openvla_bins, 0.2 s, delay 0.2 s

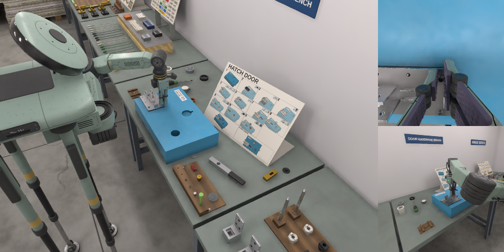R -140 -138 1527, 0 72 69, 45 62 -65, 8. Base. Camera 1042, 0 -74 -67

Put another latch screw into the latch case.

128 130 130 128 128 128 12 128 128 128
